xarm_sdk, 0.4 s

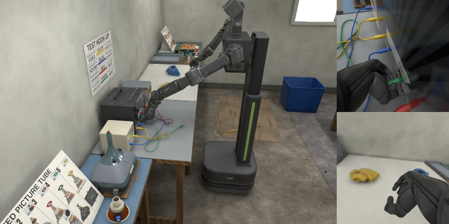R 355 -368 162, 23 41 -89, 87 -49 0, 9, tips 15 24 91, 15 54 92, 6 37 62, -8 33 55, -18 32 51. L 646 334 40, 54 -48 -69, 1 -82 57, 1, tips 13 -29 90, 15 -48 93, 6 -37 53, -9 -36 47, -19 -35 43. Base. Camera 250 1807 911, 13 -87 -48, -99 -14 -1
right.set_servo_cartesian([355.2, -368.0, 161.9, 179.9, -27.7, 60.6])
right.set_gripper_position(91)
right.move_thumb(14.7, 24.1, 90.5)
right.move_index(14.7, 54.0, 91.5)
right.move_middle(5.5, 36.7, 62.4)
right.move_ring(-8.5, 33.4, 55.3)
right.move_little(-17.7, 32.4, 50.5)
left.set_servo_cartesian([646.3, 334.0, 40.4, 140.7, -26.1, 20.3])
left.set_gripper_position(9)
left.move_thumb(12.9, -29.4, 90.2)
left.move_index(15.0, -48.4, 92.8)
left.move_middle(5.6, -37.4, 52.8)
left.move_ring(-8.7, -36.4, 47.0)
left.move_little(-18.7, -34.6, 42.7)
base.move(0.0, 0.0, 0.0)

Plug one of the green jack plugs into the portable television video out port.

right.set_servo_cartesian([355.0, -368.2, 161.9, 179.9, -27.8, 60.7])
right.set_gripper_position(96)
right.move_index(14.9, 54.4, 91.8)
right.move_middle(5.5, 36.9, 62.0)
right.move_ring(-8.6, 33.5, 55.3)
right.move_little(-17.4, 32.6, 51.1)
left.set_servo_cartesian([643.9, 333.1, 41.4, 140.7, -26.1, 20.1])
left.set_gripper_position(0)
left.move_thumb(15.5, -35.3, 88.3)
left.move_index(16.9, -40.6, 89.0)
left.move_middle(5.6, -37.4, 52.7)
left.move_ring(-8.8, -36.6, 46.8)
left.move_little(-18.5, -34.6, 42.6)
base.move(-0.2, -0.1, 0.0)
